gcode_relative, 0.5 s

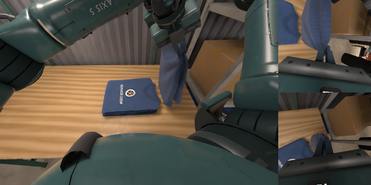R 521 -380 1174, 3 -62 -78, -46 -70 54, 7. L 328 -303 1176, 4 -63 -78, -46 -70 55, 8. Base. Head -26 49. Camera 100 -34 1321, 60 -29 -75, -43 -90 0

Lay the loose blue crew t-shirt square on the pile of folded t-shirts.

T1 G91 G1 X13.2 Y25.8 Z-43.7 A0.0 B0.0 C0.0 S5.5
T2 G91 G1 X13.3 Y26.6 Z-44.2 A0.0 B0.0 C0.0 S6.1
